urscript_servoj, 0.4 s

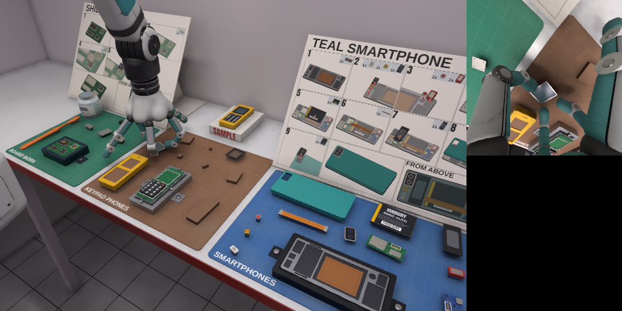R joints 3 47 105 0 27 118, 570 -30 16, 1 0 -100, -52 -85 0, 44, tips 0 -30 132, 113 -36 129, 17 24 133, -18 24 133, -112 -36 130. Torso joints 693. Camera -36 -399 472, 78 22 -58, 26 -96 -1
servoj([0.0608, 0.8252, 1.8338, 0.0000, 0.4745, 2.0598])
rq_move(185)
set_thumb([0.000, -0.030, 0.132])
set_index([0.113, -0.036, 0.129])
set_middle([0.017, 0.024, 0.133])
set_ring([-0.018, 0.024, 0.133])
set_little([-0.112, -0.036, 0.130])
set_torso([0.693])

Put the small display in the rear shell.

servoj([0.0608, 0.8445, 1.8257, 0.0000, 0.4625, 2.0598])
set_index([0.112, -0.036, 0.130])
set_middle([0.017, 0.024, 0.132])
set_ring([-0.017, 0.024, 0.133])
